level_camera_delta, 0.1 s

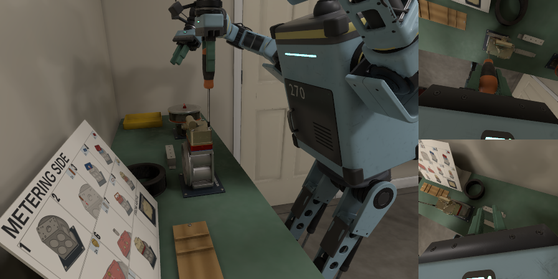R -123 64 1013, -46 76 -45, -70 0 71, 20. L -3 61 722, -2 100 2, -24 -2 97, 29. Base. Camera 1276, -1 35 94, 100 3 0

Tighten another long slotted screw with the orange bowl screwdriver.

R500500500 L500502497498500500482 B500500500
